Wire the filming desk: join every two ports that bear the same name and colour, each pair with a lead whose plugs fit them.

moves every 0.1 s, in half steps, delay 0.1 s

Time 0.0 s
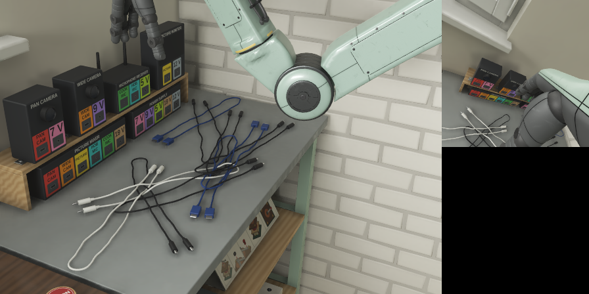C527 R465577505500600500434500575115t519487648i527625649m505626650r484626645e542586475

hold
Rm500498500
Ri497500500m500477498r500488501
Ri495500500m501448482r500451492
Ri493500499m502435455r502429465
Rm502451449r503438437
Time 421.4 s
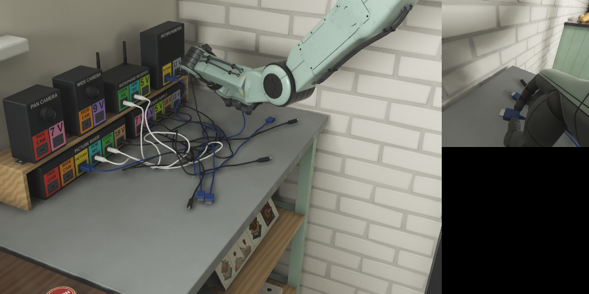C527 R523664635506584554599500488006t522538628i524572631m508553577r486551568e544608540

R446464434499474498500t504525486i506476483
R440466427499472498500t504527484i505473481
R439468425500472500500
R437472424500472500500
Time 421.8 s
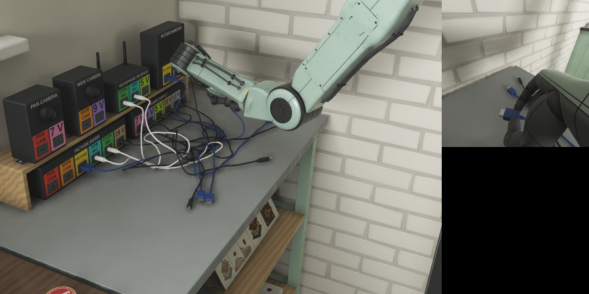C527 R511656620496584554600500508006t522538628i524572631m508554575r486552567e546617527

R437474426500470500500
R437476426500470500500
R435480425500472500500
R434482427500472500500
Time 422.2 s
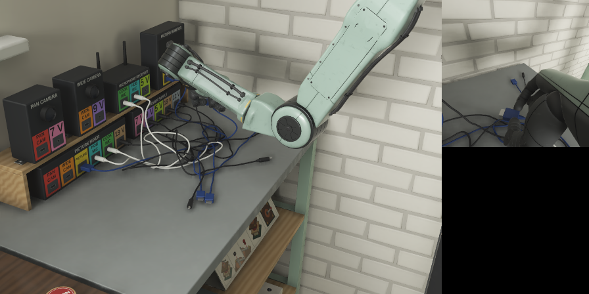C527 R497651603484584552595500530006t522538628i524572631m508554575r486552567e548621515

R434482427500472500500
R434482427498472501500
R434484427498472501500t504525486i505475483
R432486428500472500500t504527485i506473481
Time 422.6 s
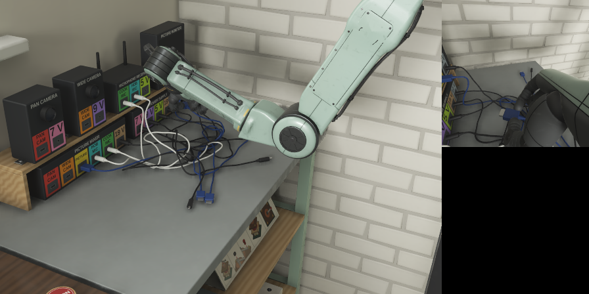C527 R481647587473584547587500549006t522538628i524572631m508554575r486552567e547623507

R432488428500472500500t504525486i505475482
R430490430498472501500t504523488i505477485
R429490431498472501500t503519491i504480488m500501499r500501499
R427490432500472500500t502515493i503484490
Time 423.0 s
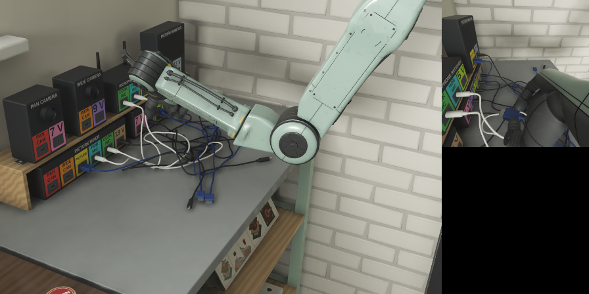C527 R466644571464584540575500567006t523538629i524572631m508554575r486552567e545623502

R425494434500472500500t502512495i503486492
R422500437498472501500
R420502442498474501500m500500501r500500501
R426508455498480501500t502514494i503485491
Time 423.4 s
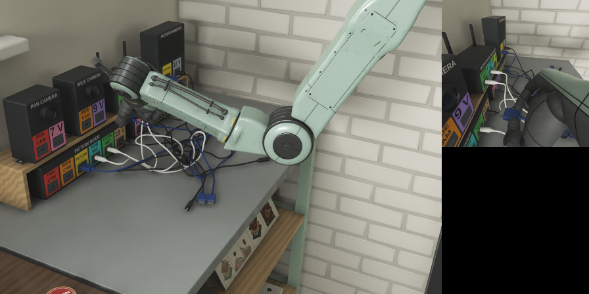C527 R448643556457585532559499581007t523538629i524572631m508555574r486552566e540621497

R437512470498488501500t502517492i503483489r500499501
R453514486500494500500t503520490i504480487
R470512497t504522489i504478485
R486506503t504525487i506476483
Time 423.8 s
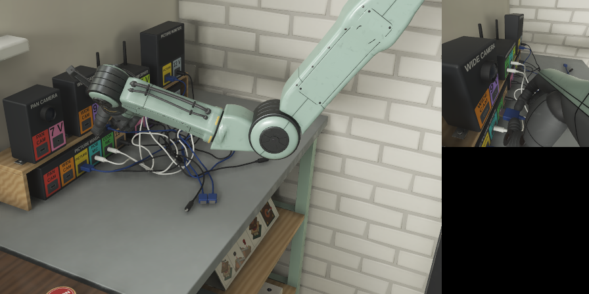C527 R436646550455585529552499585007t523538628i524572631m508555575r486552567e533617496

Ri506476484
R500498500t503521490i505480487m500500498r500501499
Rt502516493i503483490r500501498
R498500501500498500500t502512495i503487492
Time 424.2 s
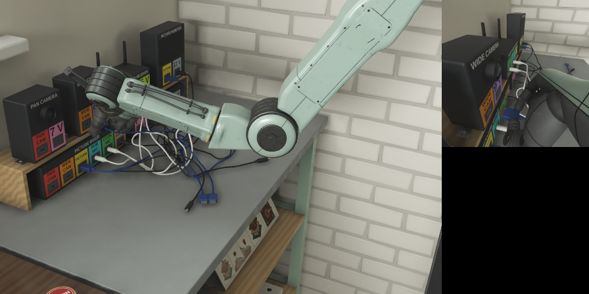C527 R435647551455585528552499585007t523538629i524572631m508555575r486552567e531616496

R491500503501490497500m500500501r500500499
R485500507504486494500r500500501
R484500509503490495500
R484498508t502515493i503484490
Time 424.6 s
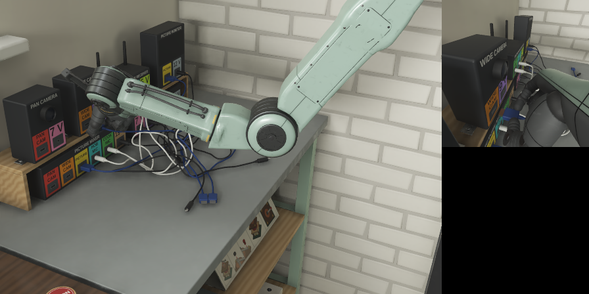C527 R432647552455585527546496589007t523538628i525572631m508555575r486552566e531616496

R487498504t502515494i502484491
R491500503t502514494i501485491
R492500503t503516493i501482489
R495500504i504483490
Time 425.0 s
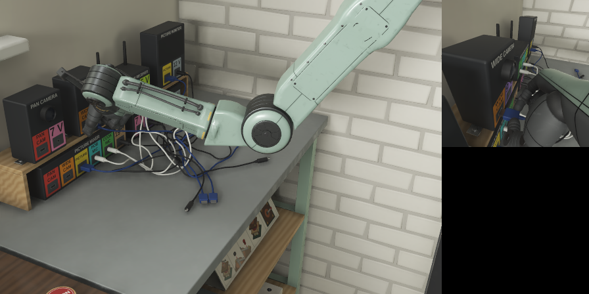C527 R430647553455586526545497589007t523537628i524572631m508555575r486552567e529615497

Rt502514494i502485491
Rt503516493i497482488
Rt505519491i497480486
Rt505519492i503481488
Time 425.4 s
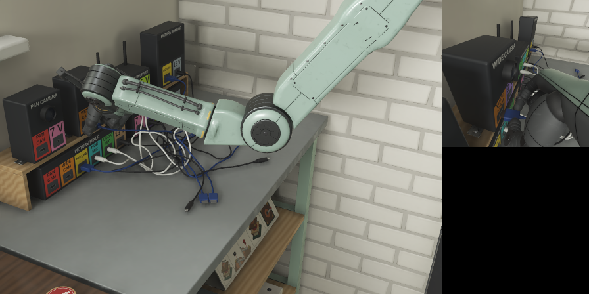C527 R429647553455586526545497589007t522537628i524572631m508555575r486552567e529614497

Rt504521490i504480487
Rt504524488i504477485
R498500501500502500500t505526486i504474482
R497498499500504500500t505527485i504473481r500499501
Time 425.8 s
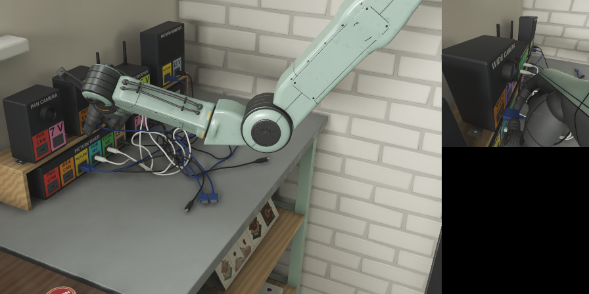C527 R430647553455586526545497589006t523538629i526572631m508555575r486552567e529614497

R498498501500504500500
R495498504
R493498504500504500500
R491500503
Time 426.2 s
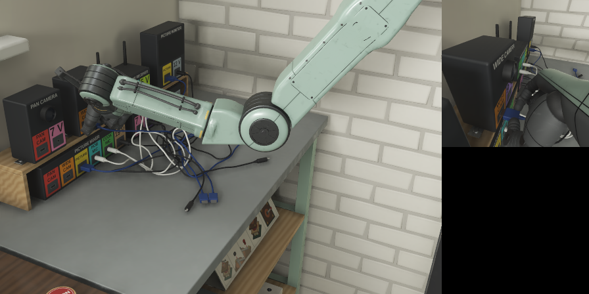C527 R429646553456586527547497588007t523538629i524572631m508555575r486552568e528614497

R489500504500504500500
R487500504500504500500
R487500506
R487500506
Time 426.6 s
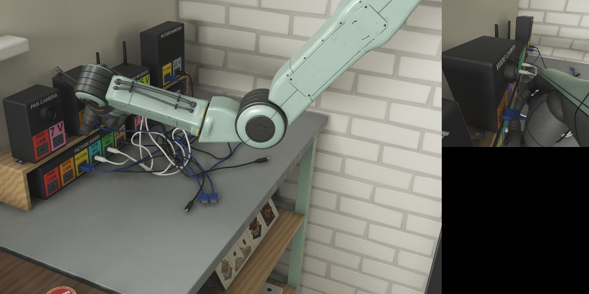C527 R429646553457586528550496587006t521538629i524572631m508555575r486552568e526612497

hold
hold
hold
hold
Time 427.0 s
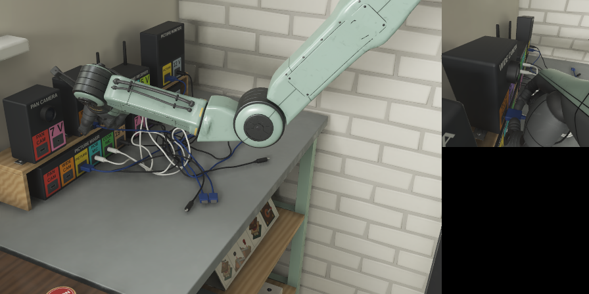C527 R428646554457586528550496587006t522538628i524572631m508555575r486552568e525612497

Rt506526486i506474482
Rt503513494i503486492
Rt501500500i500499500
Rt500499500i500501500
hold
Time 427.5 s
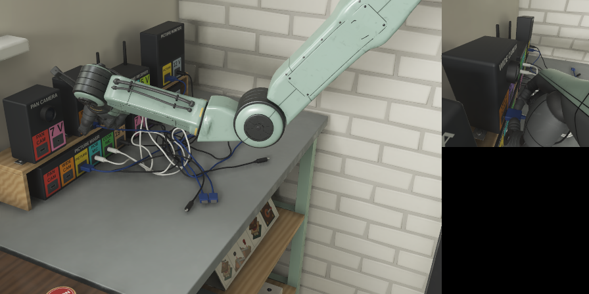C527 R428646554457586528550496587007t523538628i525572631m508555575r486552568e525612497

Rt500499500i500501500
Rt500498500
Rt500495500i500503499
Rt500496500i499503499
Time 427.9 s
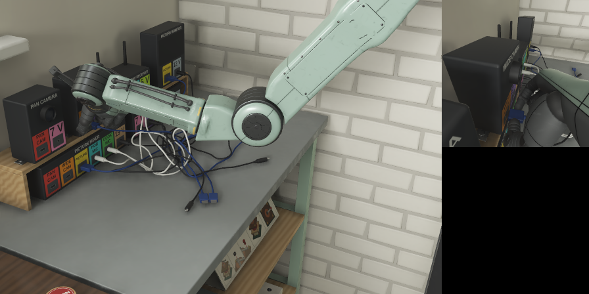C527 R427646554457586528550497587010t522536628i524575632m508555575r486552568e524611498

Rt500499500i499503499
Ri500501500
hold
hold
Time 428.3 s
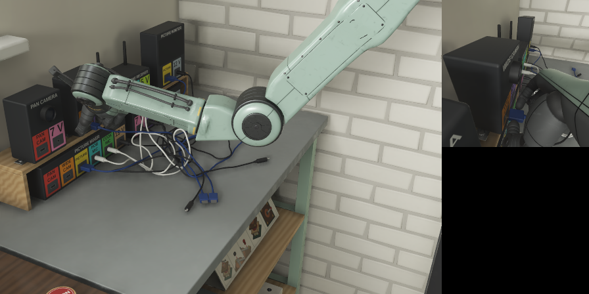C527 R427646554457586528550497587014t522533628i523579631m508555575r486552568e524611498

Ri500499500
hold
R507500496498500501500
R518502492496498499500
R523502488496498499500
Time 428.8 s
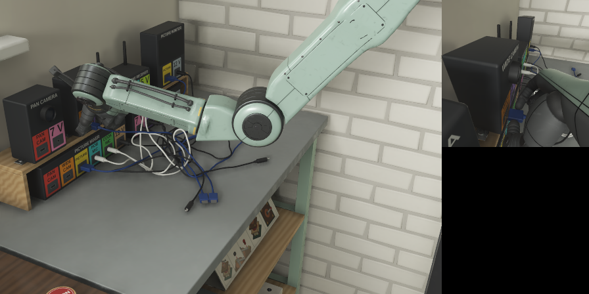C527 R428646554457586528550497587013t522534628i523578631m508555575r486552568e525612497

R520502491496498499500
R513502494
R504502499497500499500m500500501r500500501
Ri500501500m500499506r500498505
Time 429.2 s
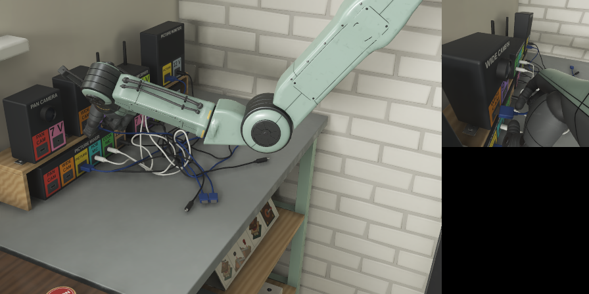C527 R432647552457587525548499587013t522534628i523578631m508555575r486552568e529615497

R500500500m500499507r500499506
Ri500499499m500498512r500497511
R506504504t500504500i500495499m500499510
R513512515t500505500
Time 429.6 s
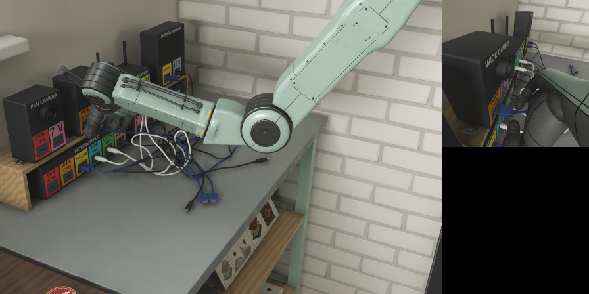C527 R432647552457587524549500587013t522534628i523578631m508553583r486550574e529614497

R513512515i501495500
Ri501496500
R501500502i501496500
Rt500497500i500499500
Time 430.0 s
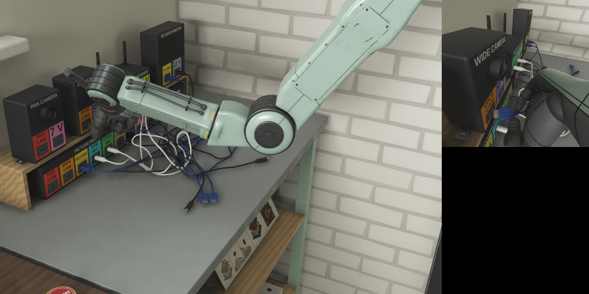C527 R434649554457587524549500587005t522538629i524573631m508553590r486548580e531616498

Rt501506496i501492496m500500498r500501498
Rt502513493i502487492m500499496r500500496
R497496497t502511495i502489494
R493494492t501511496i502490495m500500496r500500496
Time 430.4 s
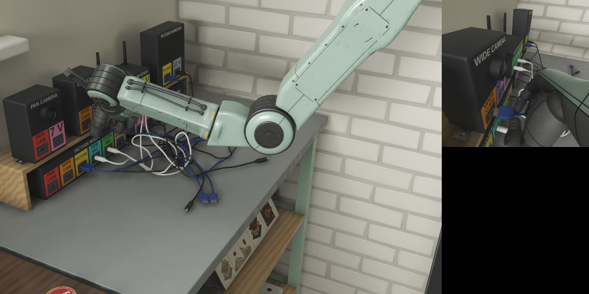C527 R434649554457587524549500587001t523541627i525568629m508552588r486549578e531616498

R490490489t501513495i502489495m500500496r500500497
R490490489t502515493i503486493m500500496r500500497
R489492493t502518491i503483491m500500496r500501497
R491496499t503520488i504481488m500500496r500501497
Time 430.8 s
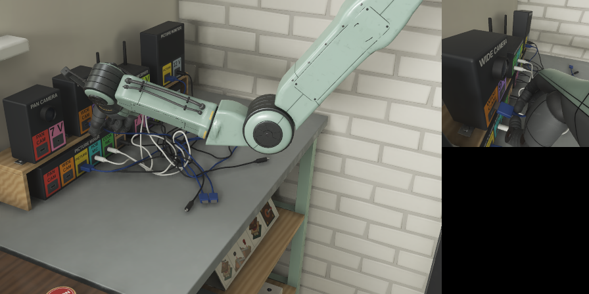C527 R433648552457587524549500587000t522542628i525568629m508552583r486548574e530615497

R488496502t503522486i505478486m500500496r500501497
R484498503500502500500t504527483i505474482m500500497r500501497
R480498504500504500500m500501497r500501497
R477496508500504500500t505527483i506473482r500501498
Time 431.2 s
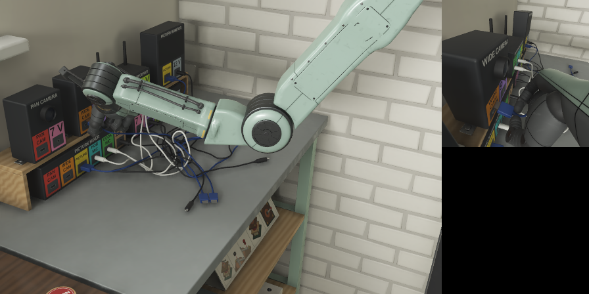C527 R433648552458587524549500587000t522543628i524568630m508552578r486550570e529614497

R477498508500504500500t505524485i505476484m500502498r500502498
R483500506500504500500
Rt505524484i505476483
Rt506525483i506475482
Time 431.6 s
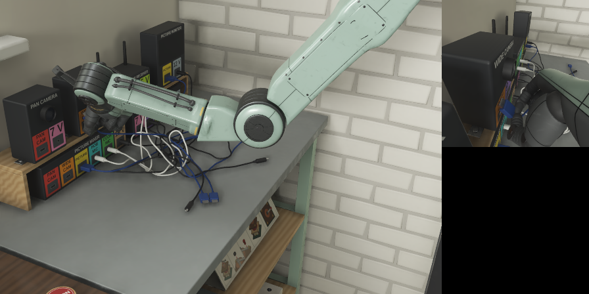C527 R429648553458587526552500585000t521547627i525564629m508554575r486552567e525612497

R496498501
hold
R496500501499502498500
Rt506526482i506475481
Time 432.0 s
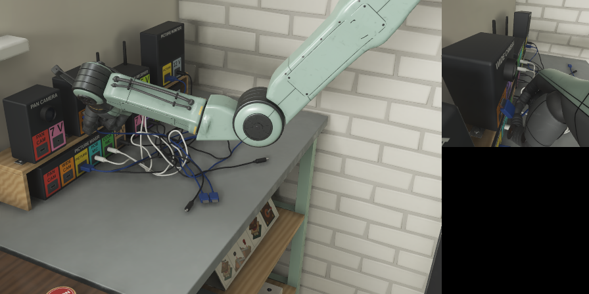C527 R429647553458587526552500585000t521547628i525563630m508554575r486552567e525612498

hold
R504500499t505523485i505478484m500499501r500499501
R516500492t503509494i502493494m500499506r500498505
R532488483t501492500i498512500m500499510r500497509
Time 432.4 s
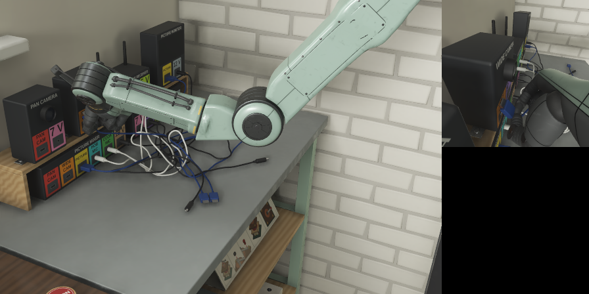C527 R429647552458587527553500585000t521547628i525563630m508554575r486552567e525612497

R549464475t501484502i497518500m500500510r500500509
R547460476t501481503i497520501m500500507r500499507
R525480487t500487503i498512501m500500503r500499505
Rt500497500i499503501m500499503
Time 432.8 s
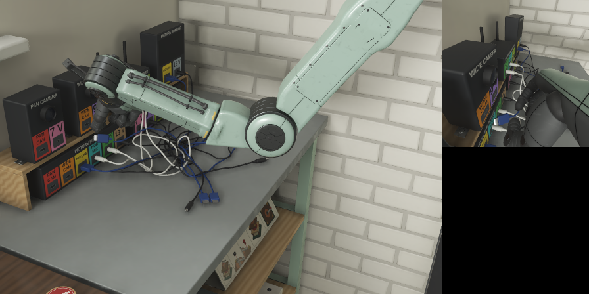C527 R438641548458587526553500585013t522534629i523579630m508553586r486550577e531616495

hold
Ri500498500
Rt500501499
hold
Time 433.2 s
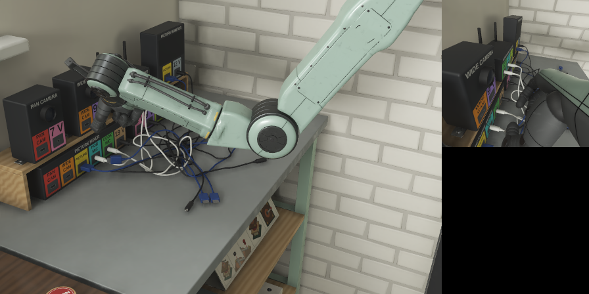C527 R438641548458587526553500585017t522531629i523582631m508552589r486548580e532617495

R502496499
hold
hold
hold
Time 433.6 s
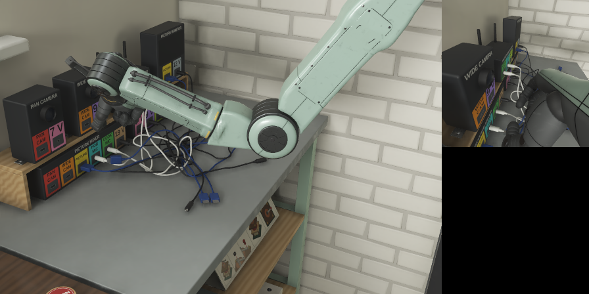C527 R439641548458587526553500585016t522531629i523582630m508552589r486548580e532617495

hold
R509502501501492497500t500502500i500497500
R518506504501480496500t500504500i501495500
R520520510503468495500
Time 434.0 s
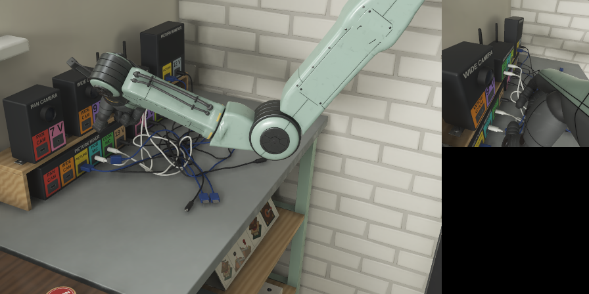C527 R440641548459588525549498587015t522532629i523580630m508552589r486548580e533617495

R520534515506460492500t500503500
R517546520509454491500t500500499i500498499
R514554523509450491500t501505497i501493497m500500498r500500497
R513560525510448492500t500499500i499500500m500500501r501500500
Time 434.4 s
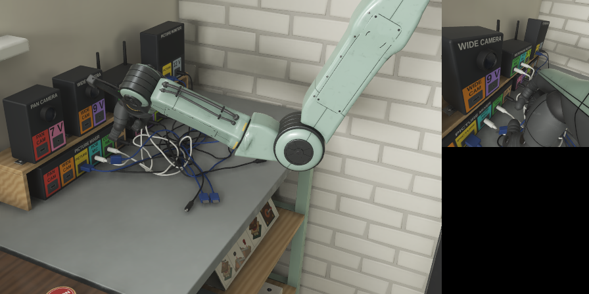C527 R444649551458590515519492598010t522535628i524576630m508552589r486548580e546624496

R509560527511448494500t500501500i500498500m500501500
R506556523511454494500t499499502i499504502m500500501
R503550520509464497500t500500501i500502501
R497540518506476498500m500500501
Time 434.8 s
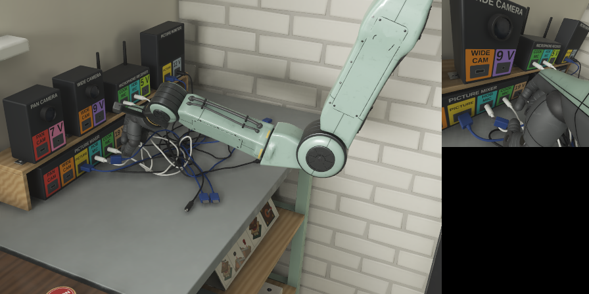C527 R446662556460591507482484597008t522537628i524575630m508552589r487548580e558628497

R492530513504486499500r499500500
R494516508
R499504503
hold
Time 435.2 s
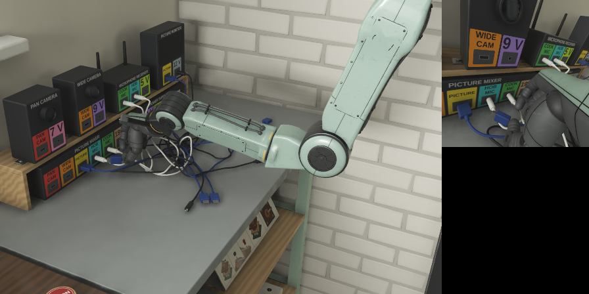C527 R445668558460592506473482595009t522536629i524576631m508552590r486548580e560629498

hold
hold
hold
R498502501
hold
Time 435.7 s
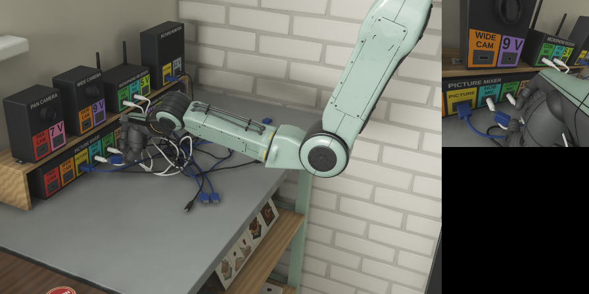C527 R445668558460591506473482595009t522536629i524576631m508552590r486548580e560629498

R498500501
hold
hold
hold
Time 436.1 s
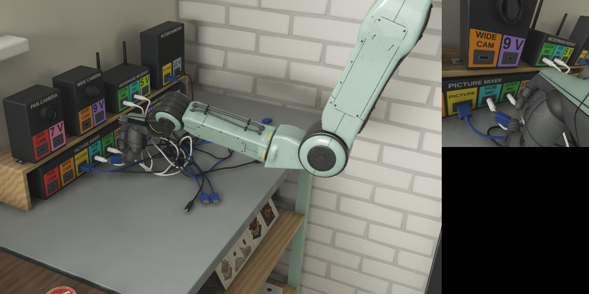C527 R444668558460591506473482595009t522536629i524576631m508552590r486548580e560629498

R495506497500498500500t500497500i499504500
R491512497500494500500t500495500i499505500
R486516496500492500500
R482520496500492500500
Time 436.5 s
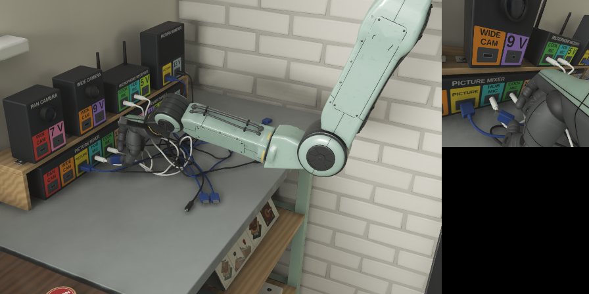C527 R443669558460591505470482594014t522533629i523580631m508552590r486548580e559629499

R484522497
R487522500
R492518501
R494512500
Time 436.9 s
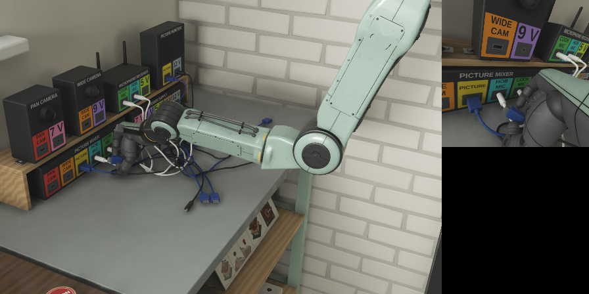C527 R439674558460591504468482593016t522531629i523581631m508552590r486548580e557628499

R498506501498498501500
hold
R500502500500500500500
hold
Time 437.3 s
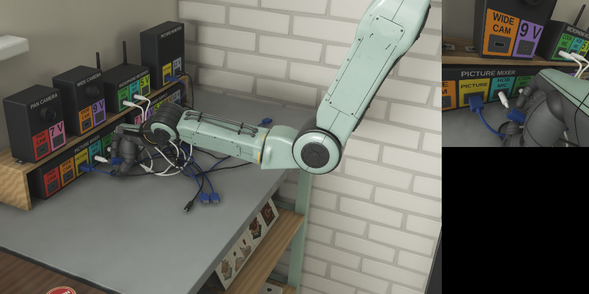C527 R439675557459591503467483593016t522531629i523581630m508552590r486548580e557628500

hold
Rt500502500i500498500
Rt500505500i500495500
hold
Ri501495500
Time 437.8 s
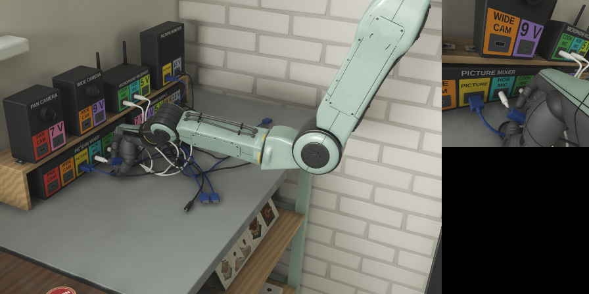C527 R439675557459591503467482593014t522533629i523579631m508552590r486548580e557628500

Ri501495500
Rt500502500i501495500
Rt500503500i500495500
Rt500499500i500495500
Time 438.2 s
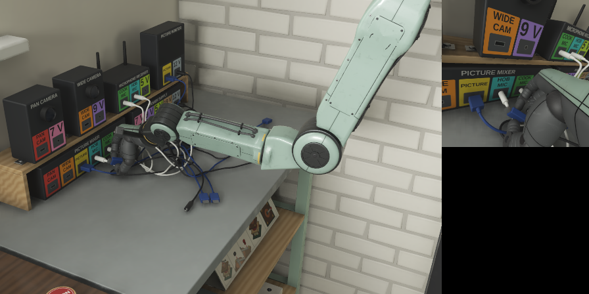C527 R439675557459591503467482593008t522536629i524573631m508552590r486548580e557628500

Ri500495500
Ri501495500
Ri501495500
Ri501495500
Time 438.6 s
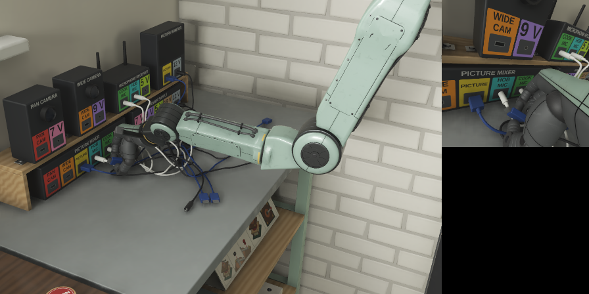C527 R439675557459591503467482593006t522535629i525567631m508552590r486548580e557628500

Ri500495500
Ri500495499
Rt500503499i500498499m500500499
Rt501506498i501497497m500500497r500500497
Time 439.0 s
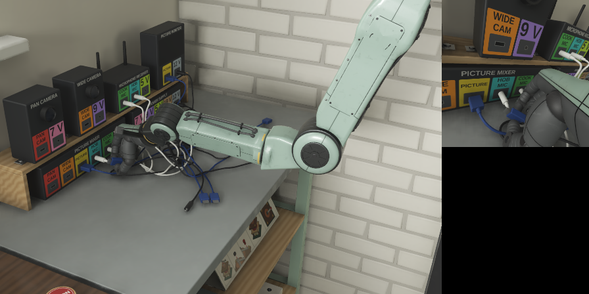C527 R439675557459591503467482593004t522535629i525562631m508552590r486548580e557628500

Rt500507498i501495497m500499496
Rm500500496r500500496
Rt500506498i501494497m500500496r500500496
Ri501493496m500500496
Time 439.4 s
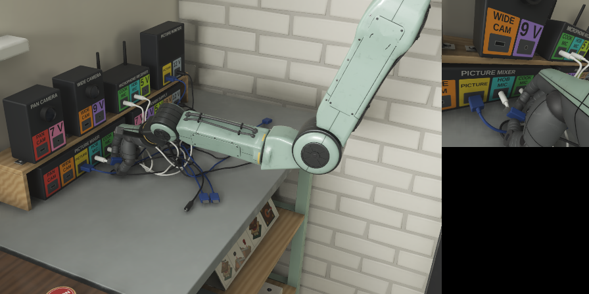C527 R439675557459591503467482593001t522537629i525563631m508552586r486548577e557628500

Rm500500496r500500497
Rt500506498m500500496r500501497
hold
R506496498m500500496r500501497
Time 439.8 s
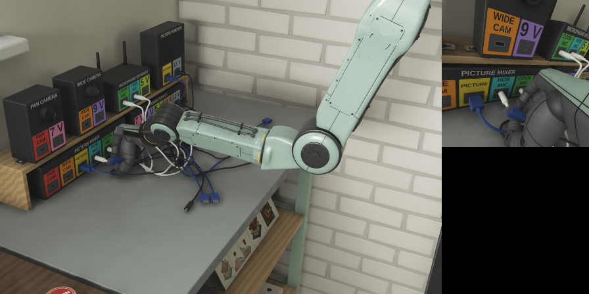C527 R439675557459591503467482593001t522538629i525563631m508553581r486549573e557628500

R511490496
R515488493m500500497r500501497
R516486491500502500500m500501498
R518486485498508501500
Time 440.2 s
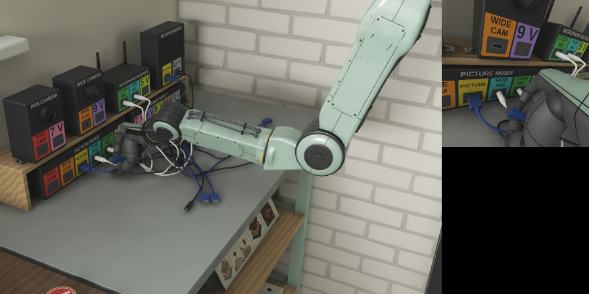C527 R441673556459591503467482593001t522538629i525563631m508553577r486550570e559628499

R518488479496516499500m500501499r500501499
R512492473493532498500
R508496468491544497500
R501500466489550497500
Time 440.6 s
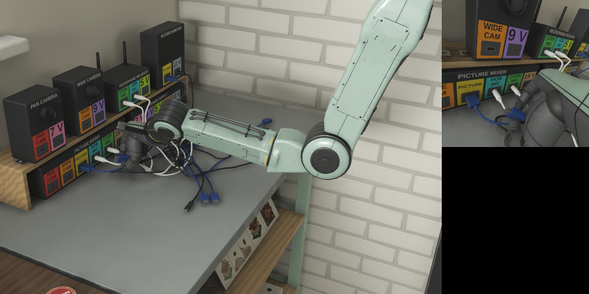C527 R445671552460592506481485597001t522538629i525563631m508554576r486551568e560629497

R497506465489552499500
R495508466489552499500
R494512468487550500500
R493516473490544501500
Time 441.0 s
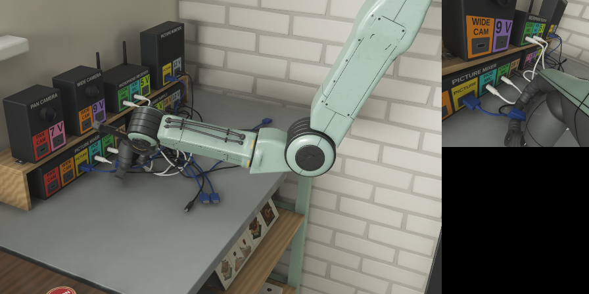C527 R445672545464592513519494598001t522538629i525563631m508554576r486551568e549626494

R493518479492536501500
R496518487496522499500
R497518492498508501500
hold
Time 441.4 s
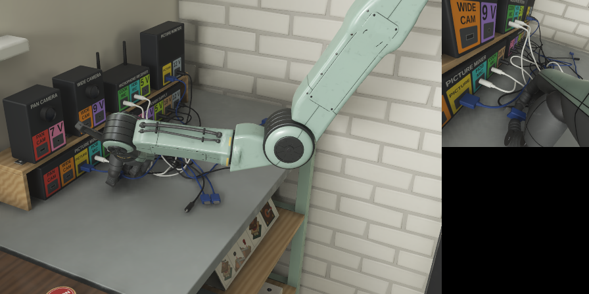C527 R444676541466593517544499590001t521538629i525563631m508554576r486551568e539621493

hold
R499500498
hold
R500500500500502500500
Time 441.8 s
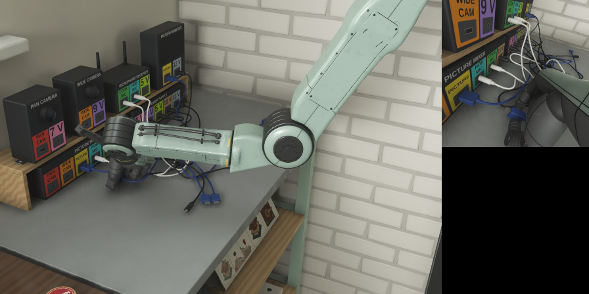C527 R444677540466593517544500590001t521538629i525563631m508554576r486551568e539621493

Rt501503498i500499497m500500502r500499502
Rt501497501i499510499m500499505r501498507
R499500498t501494501i498517499m500497510r500499508
Rt501492502i498517500m499499511r500499507
